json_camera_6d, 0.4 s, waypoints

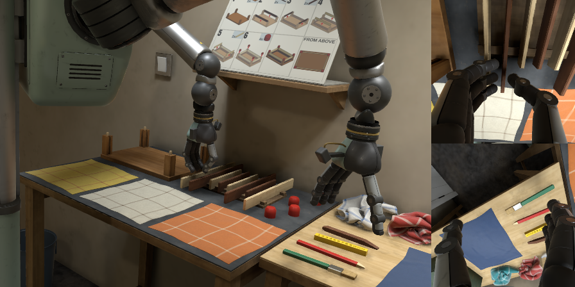R 261 132 881, -9 97 24, -47 -25 85, 126, tips 0 -75 145, 23 74 147, 0 74 147, -23 74 147. L -45 73 1392, -5 95 29, 80 22 -57, 14, tips 0 16 144, 23 -15 146, 0 -15 146, -23 -15 146. Base. Camera 480, 9 -97 -24
{"right": {"position": [0.261, 0.132, 0.881], "rotation": [-0.877, 0.032, -0.479, -0.471, -0.253, 0.845], "gripper": 0.126, "thumb": [0.000, -0.075, 0.145], "index": [0.023, 0.074, 0.147], "middle": [0.000, 0.074, 0.147], "ring": [-0.023, 0.074, 0.147]}, "left": {"position": [-0.045, 0.073, 1.392], "rotation": [0.605, -0.205, 0.770, 0.795, 0.216, -0.567], "gripper": 0.014, "thumb": [0.000, 0.016, 0.144], "index": [0.023, -0.015, 0.146], "middle": [0.000, -0.015, 0.146], "ring": [-0.023, -0.015, 0.146]}, "base": [0.000, 0.000, 0.000]}

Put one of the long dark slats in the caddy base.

{"right": {"position": [0.261, 0.132, 0.881], "rotation": [-0.877, 0.033, -0.479, -0.471, -0.252, 0.845], "gripper": 0.126, "thumb": [0.000, -0.075, 0.145], "index": [0.023, 0.074, 0.147], "middle": [0.000, 0.074, 0.147], "ring": [-0.023, 0.074, 0.147]}, "left": {"position": [-0.047, 0.106, 1.399], "rotation": [0.597, -0.193, 0.778, 0.800, 0.216, -0.560], "gripper": 0.013, "thumb": [0.000, 0.016, 0.146], "index": [0.023, -0.015, 0.147], "middle": [0.000, -0.015, 0.147], "ring": [-0.023, -0.015, 0.147]}, "base": [0.000, 0.000, 0.000]}
